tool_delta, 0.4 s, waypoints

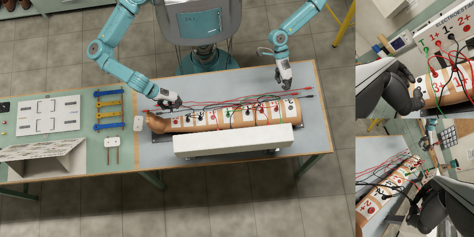R -225 1521 543, 2 92 -38, 100 0 7, 1, tips 17 35 106, 19 57 107, 7 44 66. L 258 1604 663, -5 95 -30, -43 25 87, 8, tips 17 -31 106, 18 -63 108, 6 -43 74. Base. Camera 1808, -12 94 31, 99 13 0

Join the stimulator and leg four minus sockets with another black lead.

R463522523500500500499t500503499i500498499m500500500 L366510551487460529499t500500499i500500500m500500500 B500500500
